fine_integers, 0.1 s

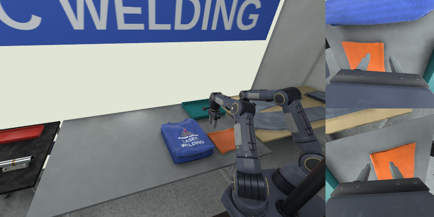R 551 -221 901, -12 2 -99, -98 15 13, 56. L 574 11 903, -15 1 -99, 98 -15 -15, 56. Base. Camera -155 674 1614, 80 -28 -54, -31 -95 3
55113,-22104,90143,19845,-23206,-1430,5617,57408,1128,90285,-22978,-19759,1697,5606,0,0,0

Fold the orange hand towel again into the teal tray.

52969,-21924,90463,18308,-24927,-1086,5917,57383,520,90613,-24531,-18085,1640,5906,4,-21,0
